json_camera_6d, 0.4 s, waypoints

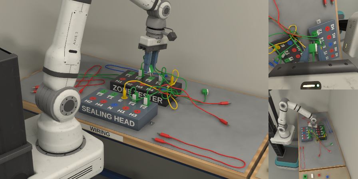R 58 -83 1604, -13 93 35, -68 17 -71, 24. Base. Camera 805, 2 -90 -43
{"arm": {"position": [0.058, -0.083, 1.604], "rotation": [0.716, 0.335, -0.612, -0.685, 0.168, -0.709], "gripper": 0.024}, "base": [0.000, 0.000, 0.000]}

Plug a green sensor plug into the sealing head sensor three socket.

{"arm": {"position": [-0.035, -0.102, 1.633], "rotation": [0.738, 0.558, -0.380, -0.589, 0.256, -0.766], "gripper": 0.000}, "base": [0.000, 0.000, 0.000]}
